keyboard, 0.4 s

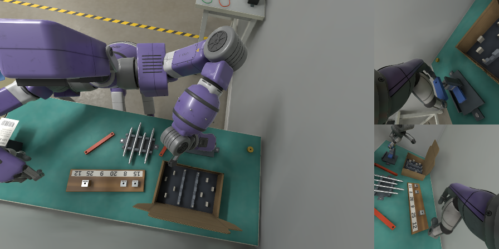R -428 560 45, 0 100 0, 77 0 -64, 27, tips 17 18 107, 16 76 108, 6 44 74, -10 40 66. L 112 677 160, 7 92 39, -99 0 17, 43, tips 15 -6 124, 16 -83 125, 6 -45 63, -10 -43 55. Base. Camera 801, 6 94 32, 100 -7 0

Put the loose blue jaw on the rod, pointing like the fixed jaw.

L> f5 x15
